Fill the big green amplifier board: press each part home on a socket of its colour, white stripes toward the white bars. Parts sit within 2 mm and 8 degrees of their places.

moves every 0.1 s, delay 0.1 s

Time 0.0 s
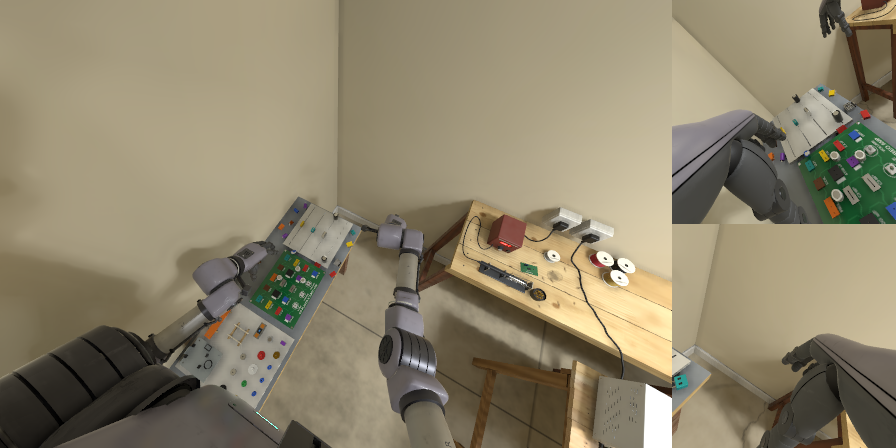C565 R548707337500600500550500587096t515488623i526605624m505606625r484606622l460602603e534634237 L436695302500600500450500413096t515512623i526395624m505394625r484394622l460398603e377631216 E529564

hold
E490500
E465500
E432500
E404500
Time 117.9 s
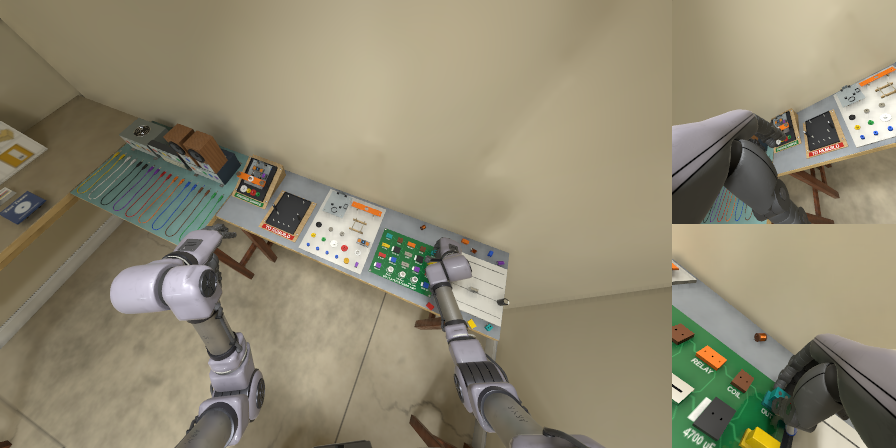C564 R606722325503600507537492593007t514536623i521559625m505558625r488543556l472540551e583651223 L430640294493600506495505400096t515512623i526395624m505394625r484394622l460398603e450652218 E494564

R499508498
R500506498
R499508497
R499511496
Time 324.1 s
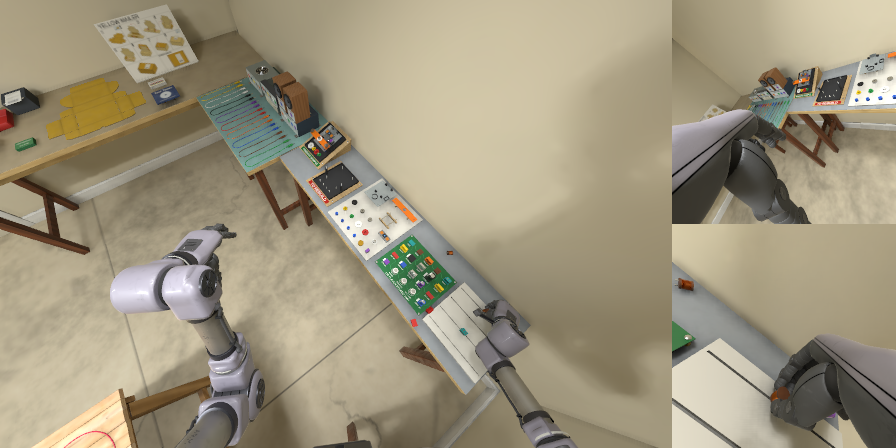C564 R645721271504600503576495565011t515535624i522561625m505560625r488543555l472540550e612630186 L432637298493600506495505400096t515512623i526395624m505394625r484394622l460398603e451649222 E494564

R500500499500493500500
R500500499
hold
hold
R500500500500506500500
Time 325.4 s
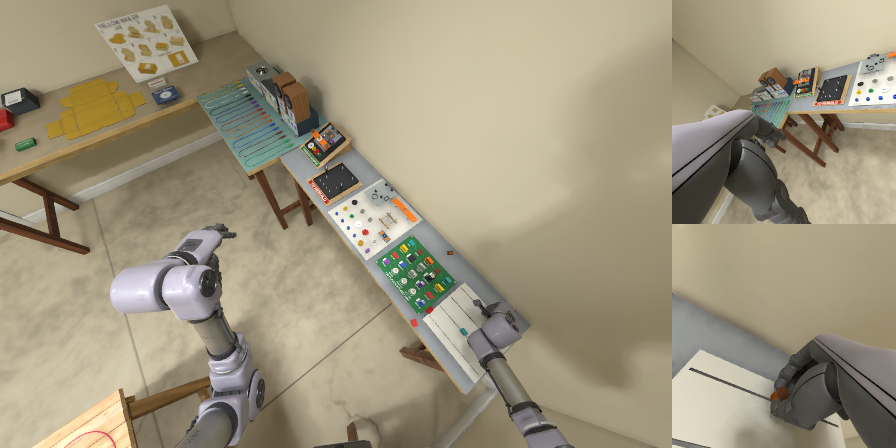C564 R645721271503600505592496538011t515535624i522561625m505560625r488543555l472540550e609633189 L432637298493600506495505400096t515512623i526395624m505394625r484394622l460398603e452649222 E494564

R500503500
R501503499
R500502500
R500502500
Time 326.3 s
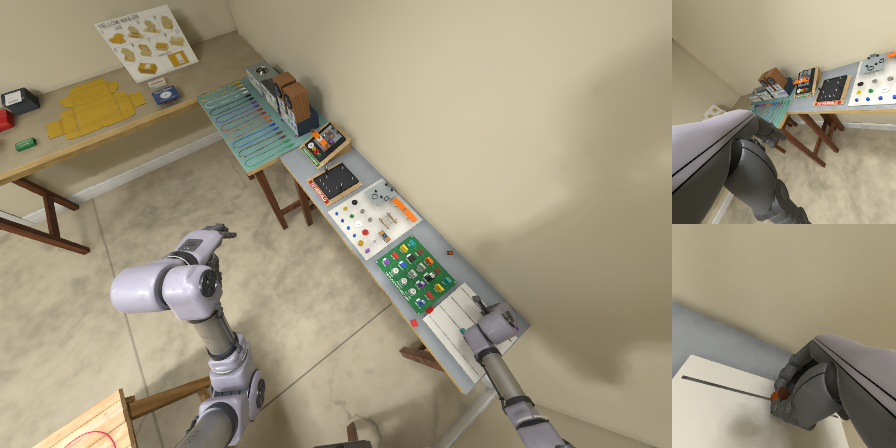C564 R645721271503600504595496531011t515535624i522561625m505560625r488543555l472540550e608635190 L432637298493600506495505400096t515512623i526395624m505394625r484394622l460398603e451649222 E494564

R500499501499514500500
R499500501499516500500
R500500501500517500500
R501500500499518500500
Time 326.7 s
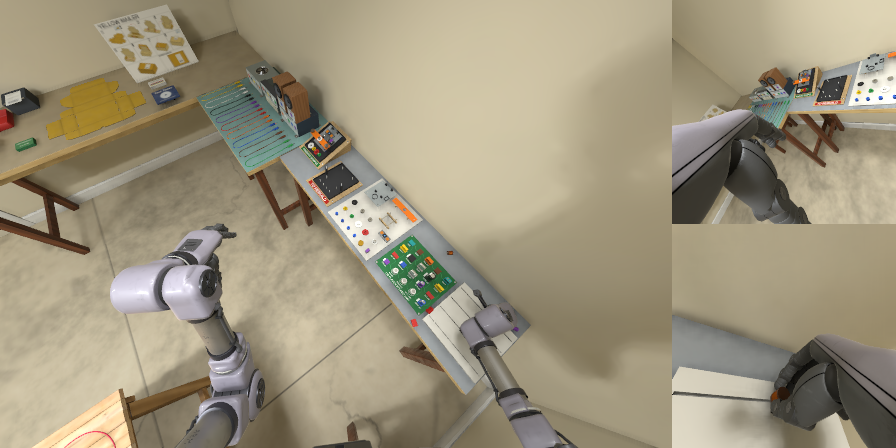C564 R645721272503600503599496511011t515535624i522561625m505560625r488543555l472540550e605638195 L432637298493600506495505400096t515512623i526395624m505394625r484394622l460398603e452649222 E494564

R500500501499517500500
R499500501499517499500
R500500500499516499500
R500500501500510500500
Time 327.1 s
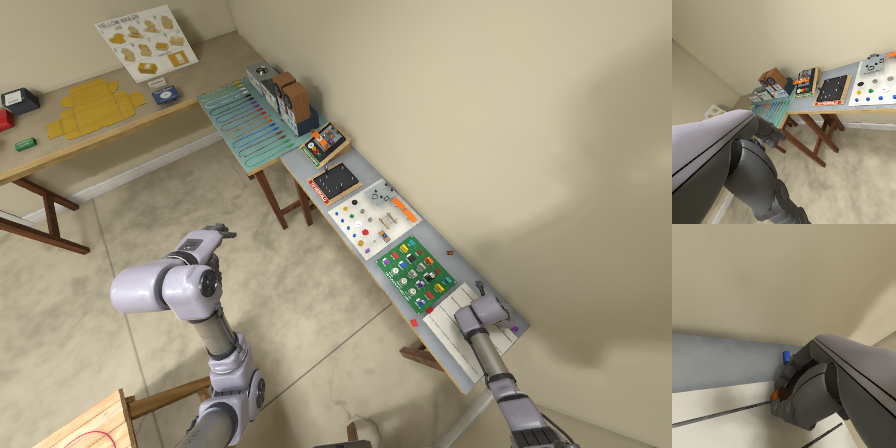C564 R645721272505600501599496484011t515535624i522561625m505560625r488543555l472540550e602641202 L432637298493600506495505400096t515512623i526395624m505394625r484394622l460398603e452649222 E494564

hold
hold
hold
hold
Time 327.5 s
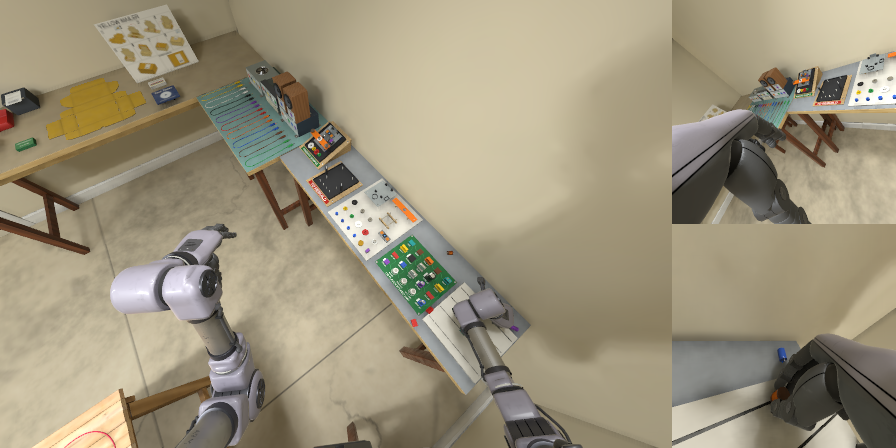C564 R645721272504600501598496479011t515535624i522561625m505560625r488543555l472540550e602641203 L432637298493600506495505400096t515512623i526395624m505394625r484394622l460398603e451649222 E494564

hold
R501500500
hold
R501500499
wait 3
R501499500500503501500
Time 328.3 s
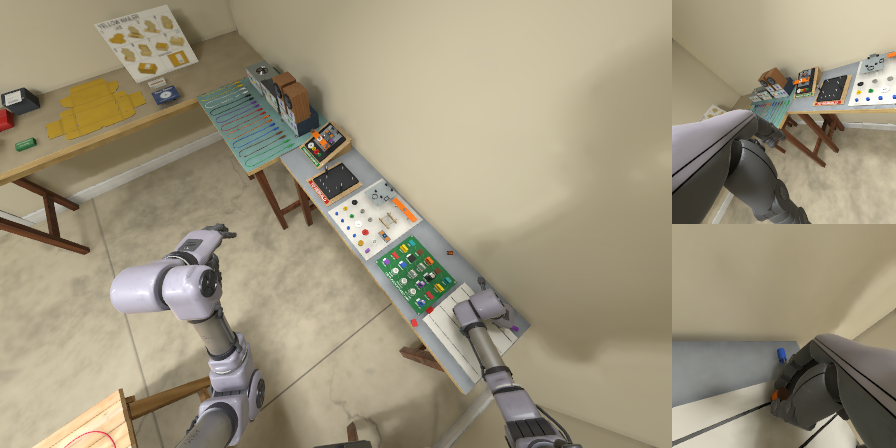C564 R645721272504600501598496479011t515535624i522561625m505560625r488543555l472540550e602641203 L432637298493600506495505400096t515512623i526395624m505394625r484394622l460398603e451649222 E494564

R501499499501506501500
R501501500501504501500
R500503500
R500503500
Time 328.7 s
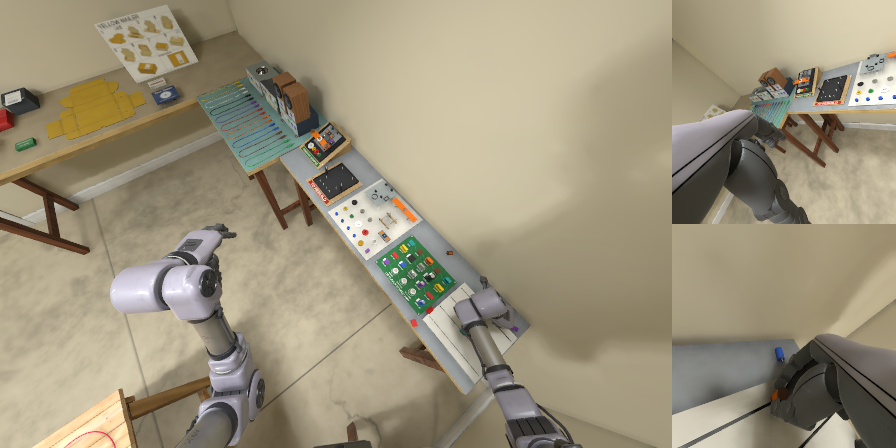C564 R646721271503600502596497474011t515535624i522561625m505560625r488543555l472540550e603641203 L432637298493600506495505400096t515512623i526395624m505394625r484394622l460398603e451649222 E494564

hold
hold
R499499499
R500497499500499500500
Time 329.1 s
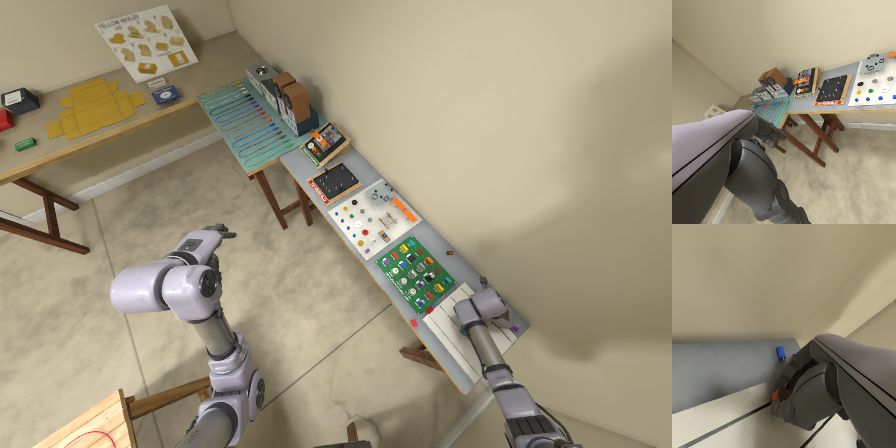C564 R646721271503600502596497474011t515535624i522561625m505560625r488543555l472540550e602641204 L432637298493600506495505400096t515512623i526395624m505394625r484394622l460398603e451649222 E494564

R501498500500493500500
R501499501499486500500
R500500499499483499500
R500500499500483499500
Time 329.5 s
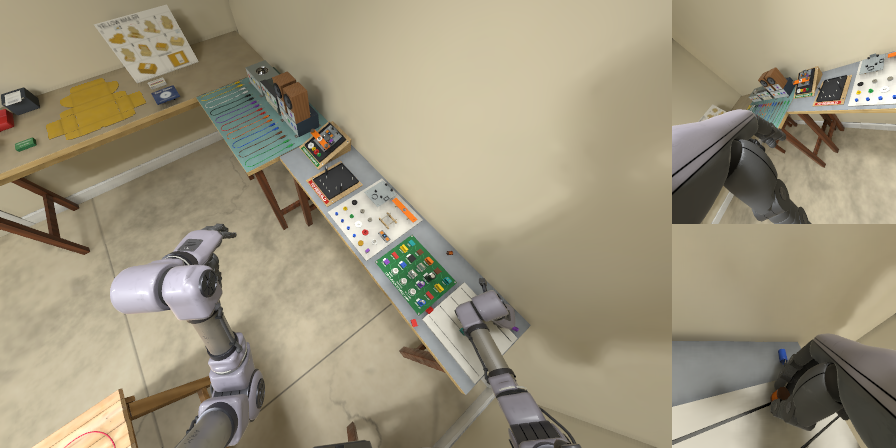C564 R646721271503600501599497484011t515535624i522561625m505560625r488543555l472540550e604640201 L432637298493600506495505400096t515512623i526395624m505394625r484394622l460398603e451649222 E494564

R500500499500490500500
hold
hold
hold
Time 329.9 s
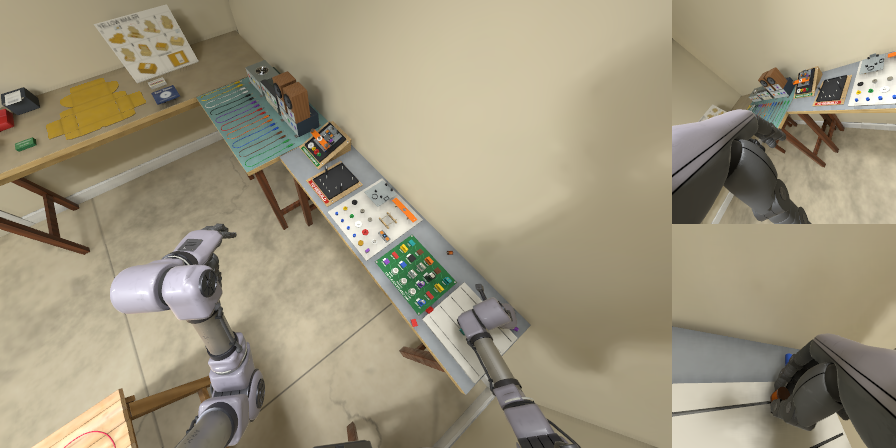C564 R646721271503600501600497500011t515535624i522561625m505560625r488543555l472540550e605639197 L432637298493600506495505400096t515512623i526395624m505394625r484394622l460398603e451649222 E494564

R500500500500495500500
R500500500500490501500
R501500499500488501500
R501500499501489500500
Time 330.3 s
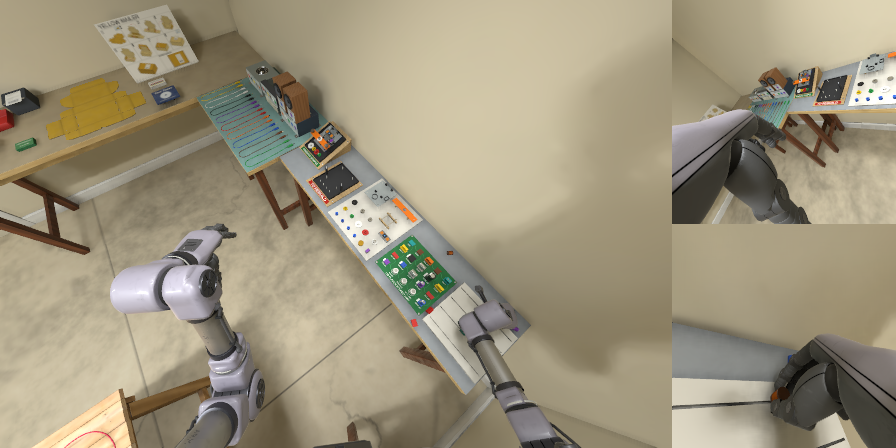C564 R646721271503600501600497508011t515535624i522561625m505560625r488543555l472540550e606638195 L432637298493600506495505400096t515512623i526395624m505394625r484394622l460398603e451649222 E494564

R500501500501493500500
R500503500
R500503500
hold
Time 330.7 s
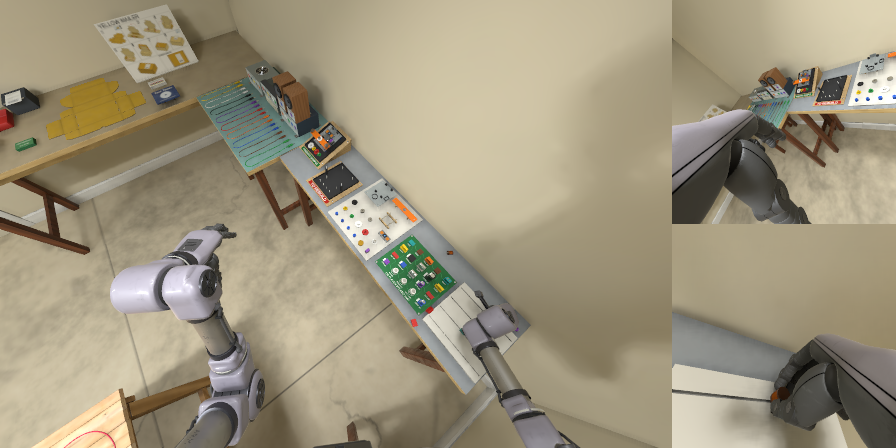C564 R646721271502600502598497519011t515535624i522561625m505560625r488543555l472540550e607636193 L432637298493600506495505400096t515512623i526395624m505394625r484394622l460398603e451649222 E494564

R500502499
hold
hold
hold
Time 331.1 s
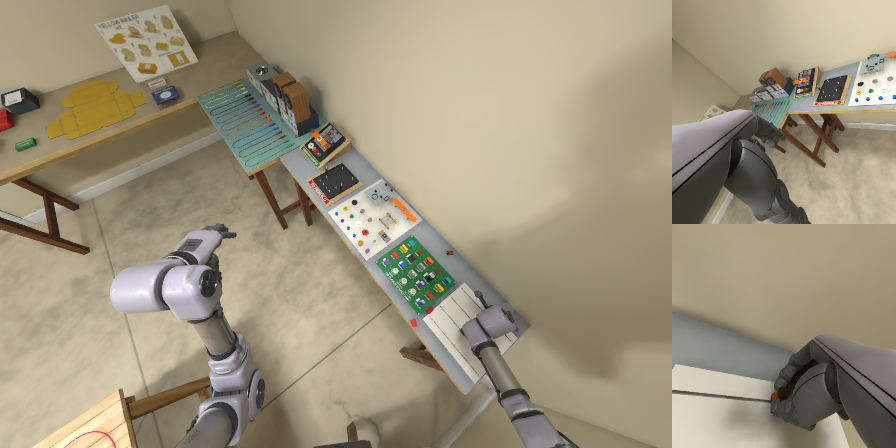C564 R646721271502600503598497519011t515535624i522561625m505559625r488543555l472540550e607636193 L432637298493600506495505400096t515512623i526395624m505394625r484394622l460398603e451649222 E494564

R499499499
R499497499500499500500
R500498500500494500500
R501499500500488500500
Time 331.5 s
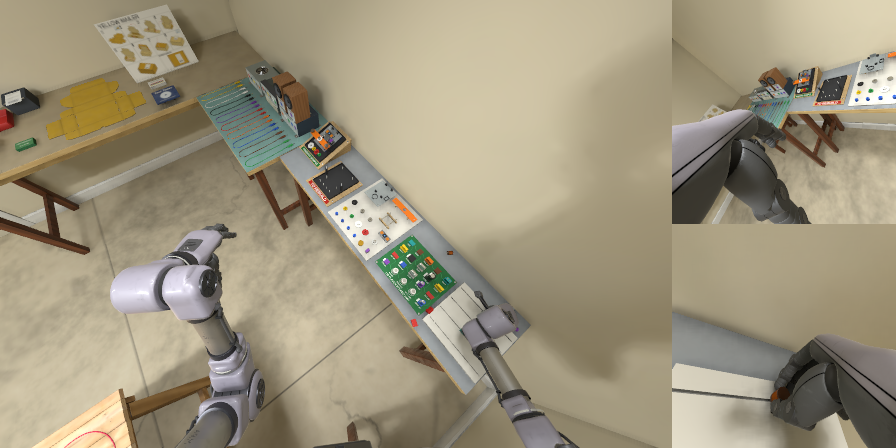C564 R646721271502600503598497521011t515535624i522561625m505560625r488543555l472540550e608635192 L432637298493600506495505400096t515512623i526395624m505394625r484394622l460398603e451649222 E494564

R500500499500486501500
R500500499500485501500
R500500500501485500500
R500500500501485500500
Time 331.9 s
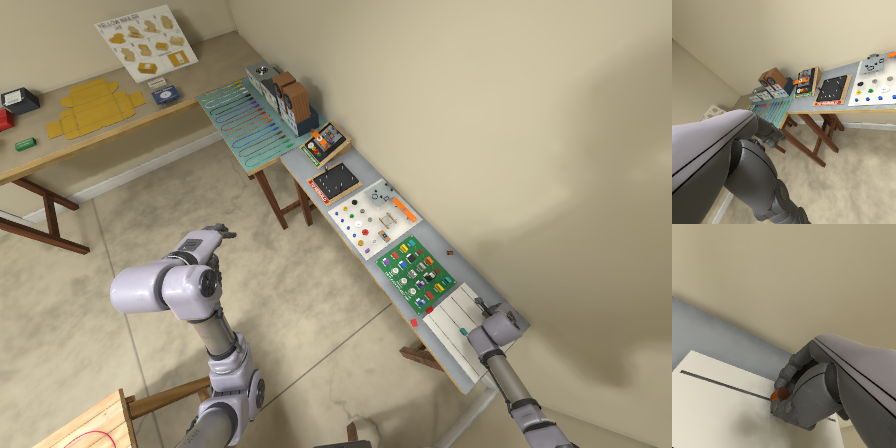C564 R646721271501600502592498538011t515535624i522561625m505560625r488543555l472540550e610633189 L432637298493600506495505400096t515512623i526395624m505394625r484394622l460398603e451649222 E494564

R500500499500485500500
R500499500500486500500
R500500500500486501500
R500500500501486501500
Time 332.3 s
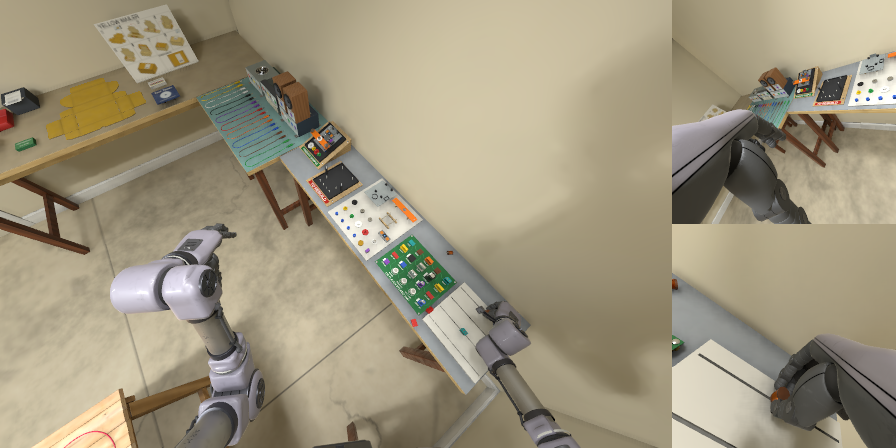C564 R646721271500600503580498560011t515535624i522561625m505560625r488543555l472540550e614628186 L432637298493600506495505400096t515512623i526395624m505394625r484394622l460398603e451649222 E494564

R501500499501492500500
hold
R500500501500500500500
hold
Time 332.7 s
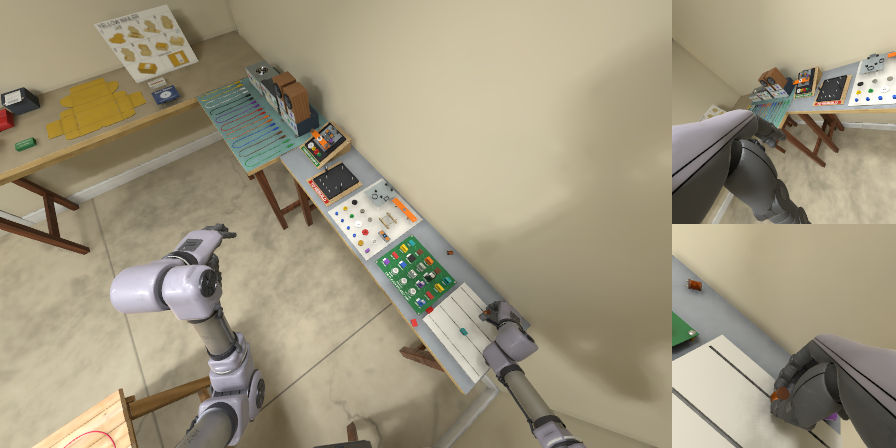C564 R646721270500600504573498568011t515535624i522561625m505560625r488543555l472540550e616627186 L432637298493600506495505400096t515512623i526395624m505394625r484394622l460398603e451649222 E494564

hold
R500499500499500500500
R500500500498500499500
R500501500
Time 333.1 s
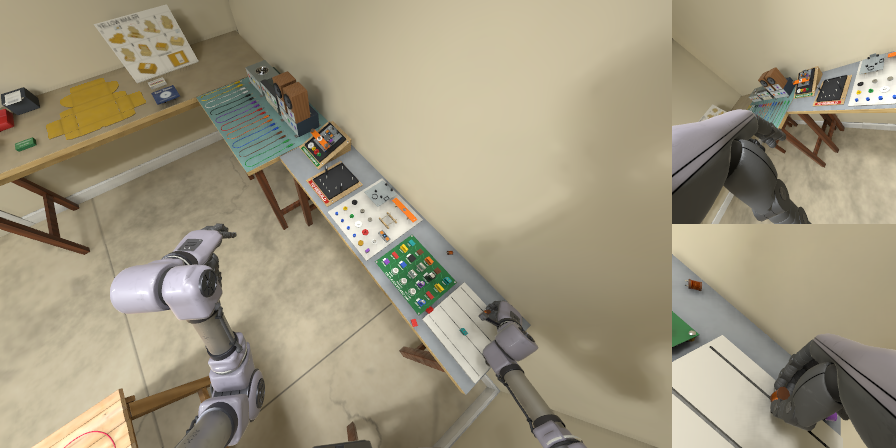C564 R646721270500600503573498568011t515535624i522561625m505560625r488543555l472540550e616627186 L432637298493600506495505400096t515512623i526395624m505394625r484394622l460398603e451649222 E494564

R500503500
R501503500
R500502500
hold
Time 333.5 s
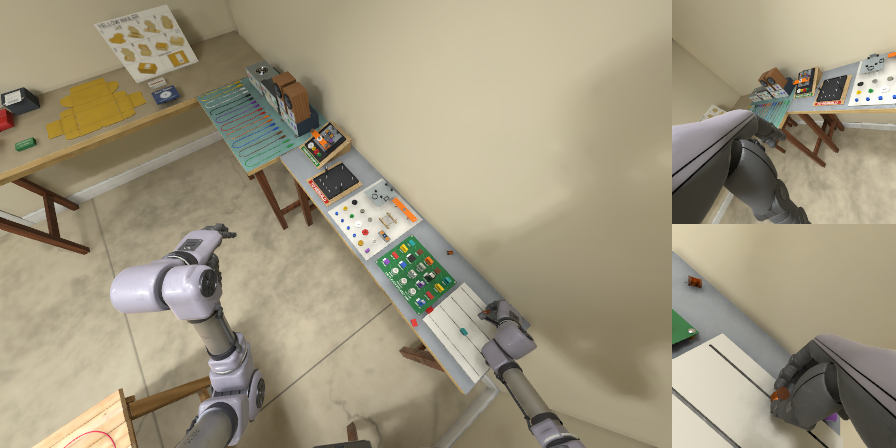C564 R646721271501600502573498568011t515535624i522561625m505559625r488543555l472540550e615628186 L432637298493600506495505400096t515512623i526395624m505394625r484394622l460398603e451649222 E494564

Rt500510497i500494498m500496499
hold
hold
R500500499
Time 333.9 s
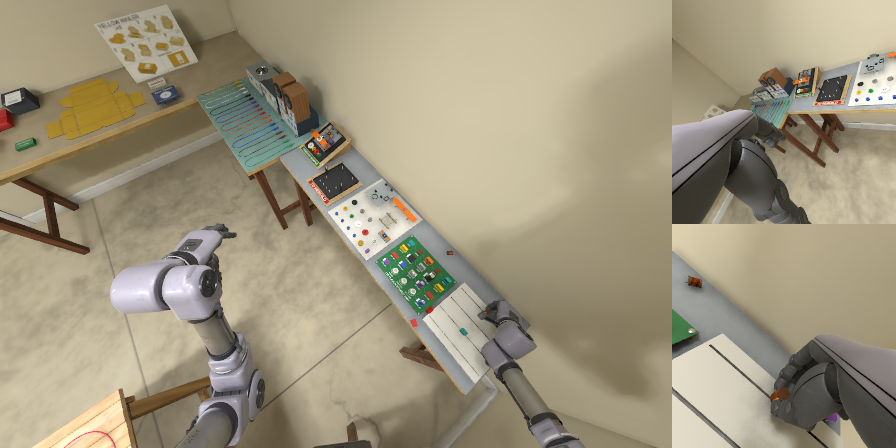C564 R646721271501600502573498568011t514535624i522560625m505560625r488543555l472540550e615628186 L432637298493600506495505400096t515512623i526395624m505394625r484394622l460398603e451649222 E494564

R500498499500501500500
R500498500500507500500
R500499500500513500500
R499500501500516500500
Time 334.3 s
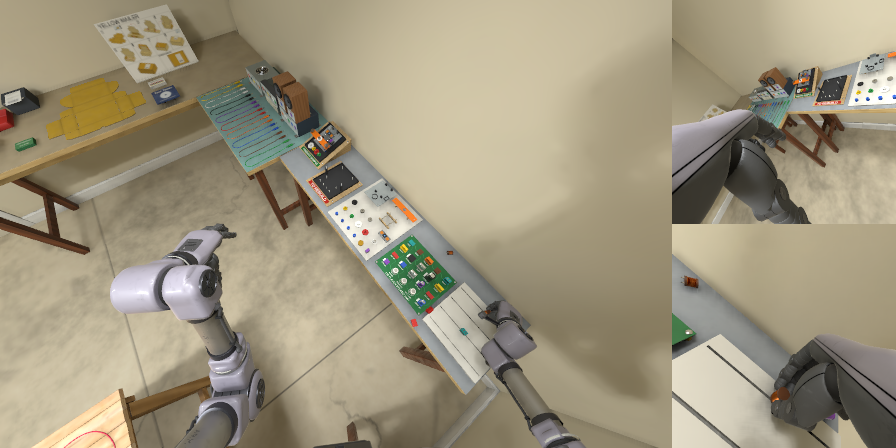C564 R646721270501600502578498563011t514535624i522560625m505560625r488543555l472540550e614629187 L432637298493600506495505400096t515512623i526395624m505394625r484394622l460398603e451649222 E494564

R499500500500516500500
R500499501500516500500
R500500500500516499500
R499500501500516499500
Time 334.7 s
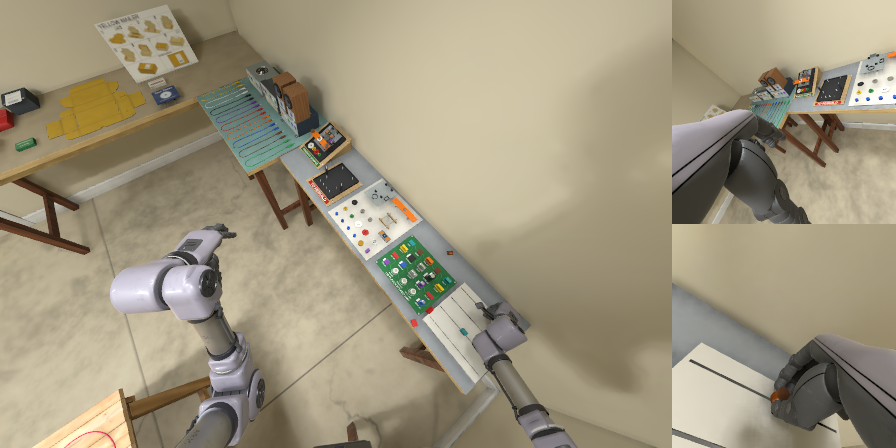C564 R646721270501600502590498544011t514535624i522560625m505560625r488543555l472540550e611632188 L432637298493600506495505400096t515512623i526395624m505394625r484394622l460398603e452649222 E494564

R500500500499516500500
R500500500499516500500t502510497m500495498
R500501500500516500500
R500501501500515499500
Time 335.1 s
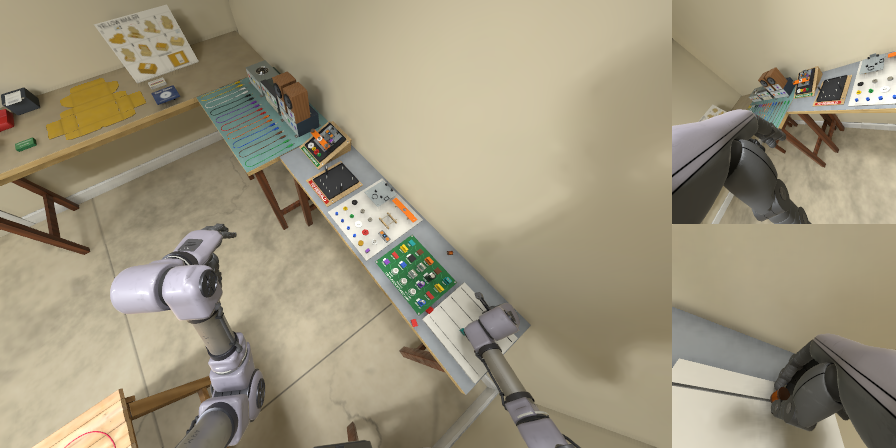C564 R646721270502600501598498518011t514535624i522560625m505560625r488543555l472540550e607636194 L432637298493600506495505400096t515512623i526395624m505394625r484394622l460398603e452649222 E494564

R500500501499515499500
R500500501499516500500
R500500500500517500500
R500500500500516500500
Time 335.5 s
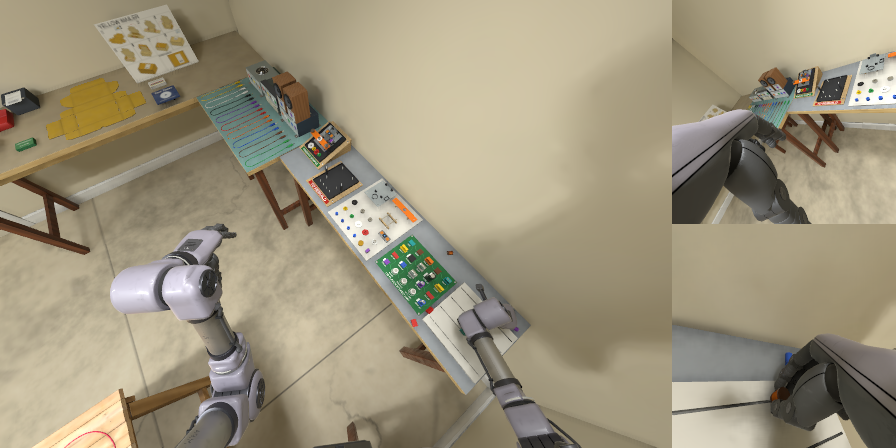C564 R646721271502600500600498493011t515534624i522560625m505560625r488543555l472540550e604639199 L432637298493600506495505400096t515512623i526395624m505394625r484394622l460398603e452649222 E494564

R500500500500516500500
R500500500500516499500
R500500501499515499500
R500500501499509500500
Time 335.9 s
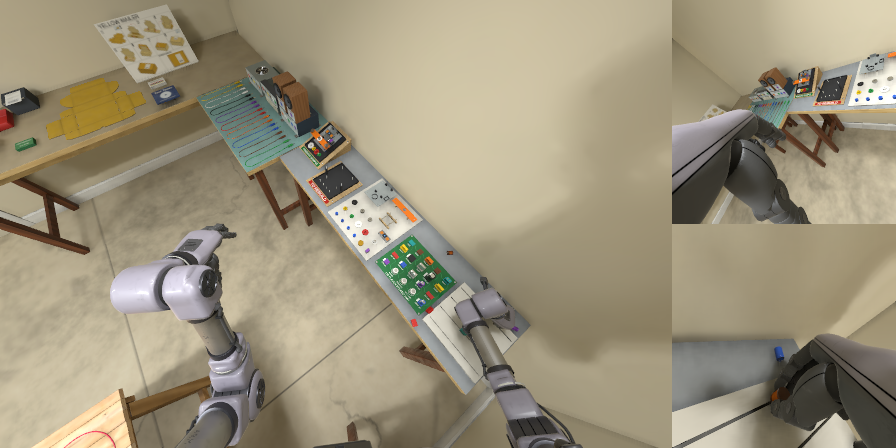C564 R646721271503600500596497472011t515534624i522560625m505560625r488543555l472540550e603641204 L432637298493600506495505400096t515512623i526395624m505394625r484394622l460398603e452649222 E494564

hold
hold
R500500499
R500500500500501500500
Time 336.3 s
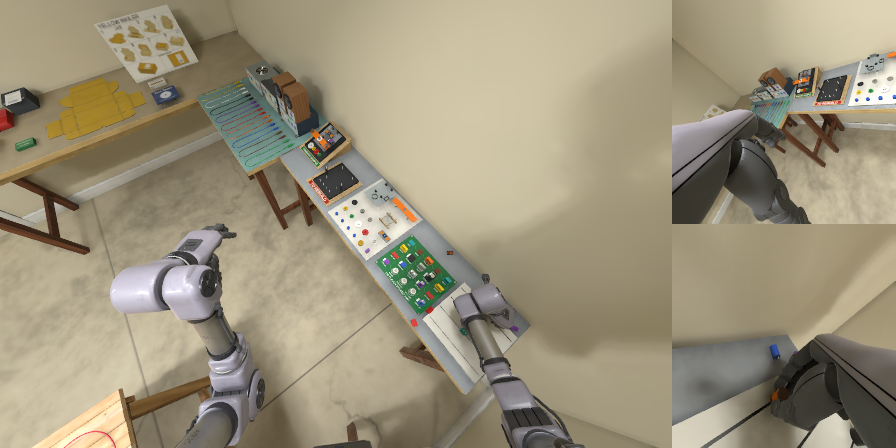C564 R646721271503600499593497464011t515534624i522560625m505560625r488543555l472540550e602642207 L432637298493600506495505400096t515512623i526395624m505394625r484394622l460398603e452649222 E494564

R500500500500506500500
R500500500499512501500
R500499501499514501500
R501499501499513500500
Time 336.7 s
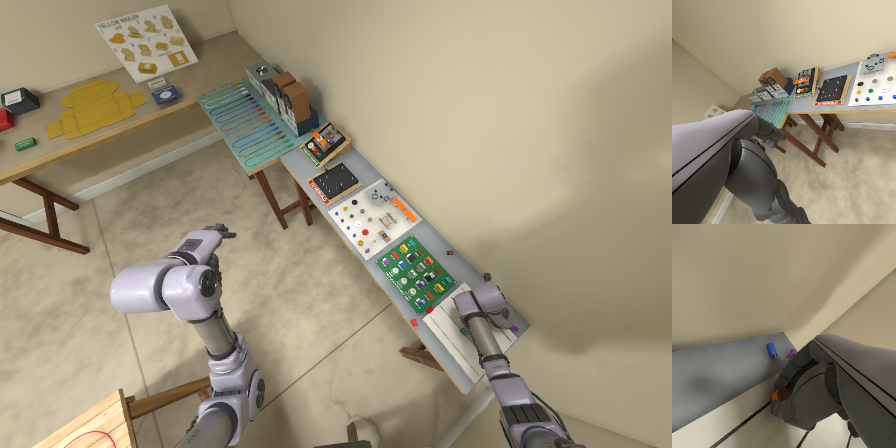C564 R646721271502600498590497456011t515534624i522560625m505560625r488543555l472540550e602642209 L432637298493600506495505400096t515512623i526395624m505394625r484394622l460398603e451649222 E494564

R501501500499509500500
R500503500
R500503500
R500502500
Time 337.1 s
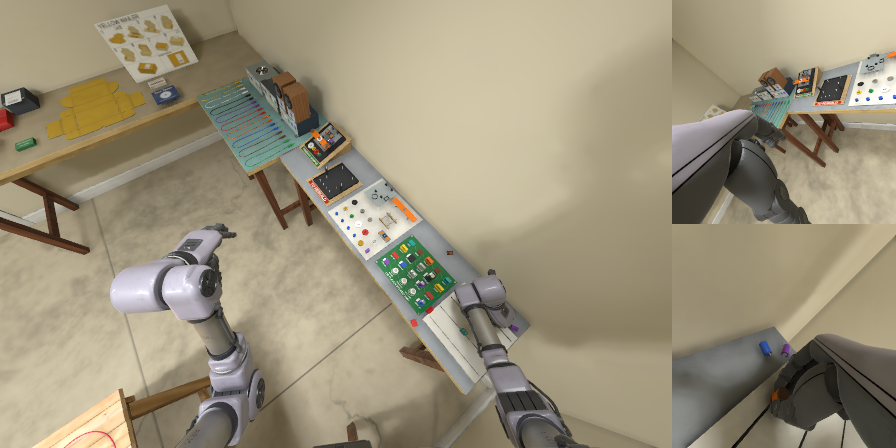C564 R646721271502600497583497444011t515535624i522560625m505560625r488543555l472540550e601642214 L432637298493600506495505400096t515512623i526395624m505394625r484394622l460398603e452649222 E494564

R499502500
hold
hold
R500500500
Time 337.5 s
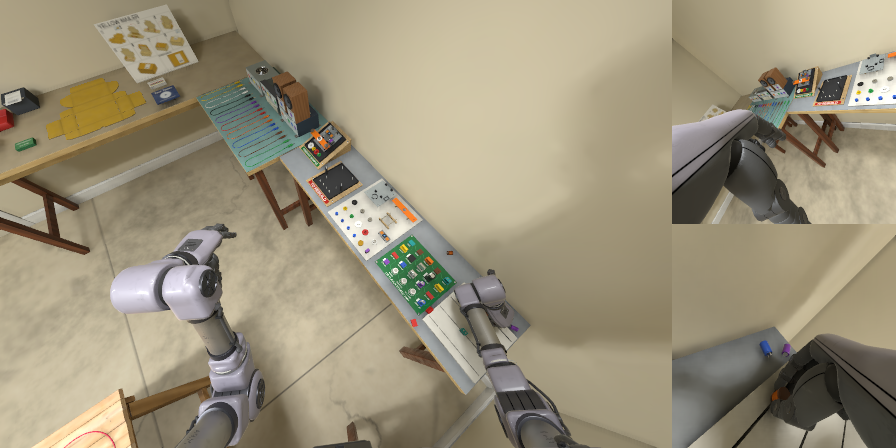C564 R646721271502600497583497444011t515535624i522560625m505560625r488543555l472540550e601643214 L432637298493600506495505400096t515512623i526395624m505394625r484394622l460398603e451649222 E494564

R499498500500499501500
R499498499500493500500
R500499499500487499500
R499500499500485499500
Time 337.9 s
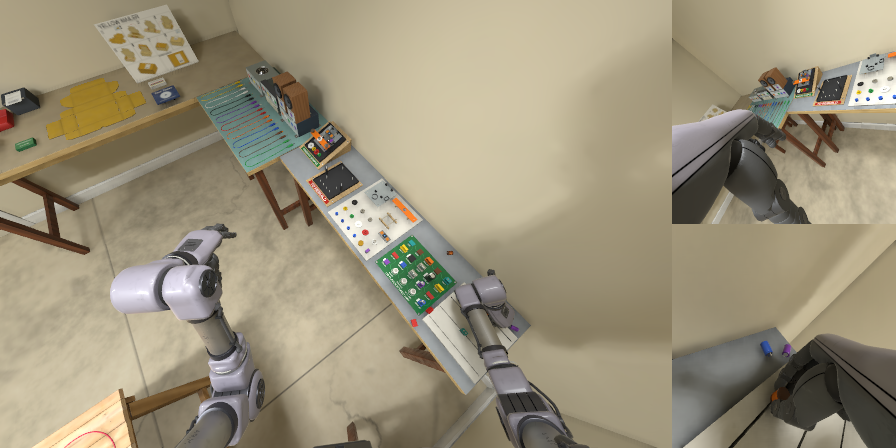C564 R646721271502600497585497448011t515534624i522560625m505560625r488543555l472540550e602642212 L432637298493600506495505400096t515512623i526395624m505394625r484394622l460398603e451649222 E494564

R499500500500484499500
R500500500501484500500
R500500499501485500500
R500500499500485499500
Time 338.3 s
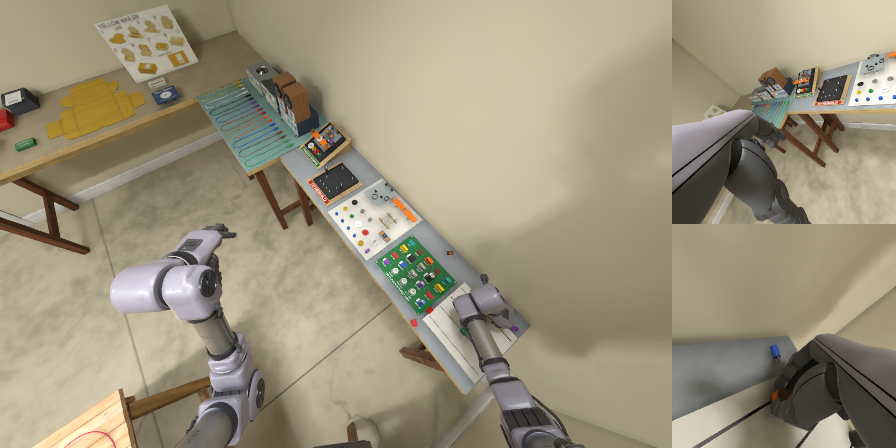C564 R646721271503600498595496470011t515534624i522560625m505560625r488543555l472540550e602642206 L432637298493600506495505400096t515512623i526395624m505394625r484394622l460398603e451649222 E494564

R499500500500486499500
R500500500501491500500
hold
R500500500
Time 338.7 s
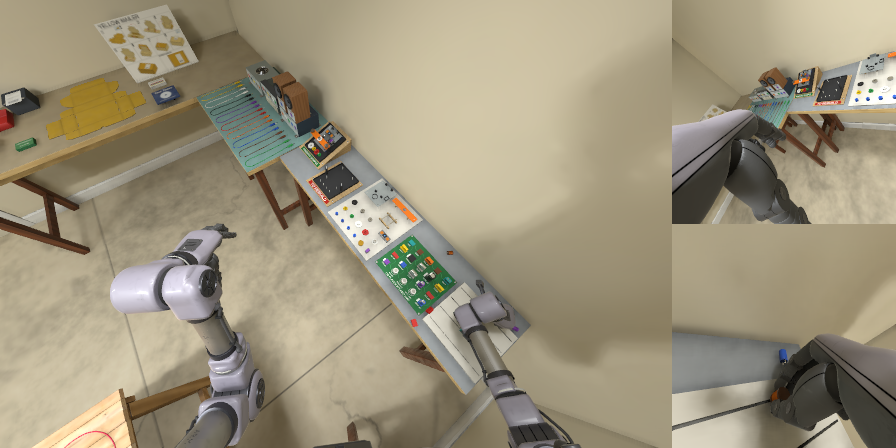C564 R646721271505600499599495489011t515534624i522560625m505560625r488543555l472540550e603640200 L432637298493600506495505400096t515512623i526395624m505394625r484394622l460398603e451649222 E494564

hold
hold
hold
R500500500499498501500
